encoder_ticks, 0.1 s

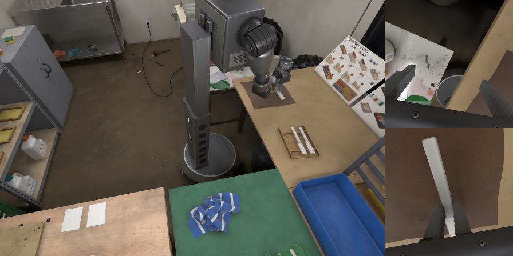R joints 19 -8 -22 77 -28 -103 -28, 477 -70 887, -3 -13 -99, 98 -20 0, 15. L joints 24 -5 10 82 -31 -107 23, 549 233 941, 0 0 -100, 0 -100 0, 110. Torso joints 945. Base. Camera -466 -911 1864, 21 60 -77, 93 -37 -4
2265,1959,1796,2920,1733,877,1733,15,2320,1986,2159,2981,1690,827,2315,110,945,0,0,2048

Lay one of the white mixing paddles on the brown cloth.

2291,1949,1768,2863,1745,911,1751,0,2320,1986,2160,2980,1690,827,2314,110,945,0,0,2048
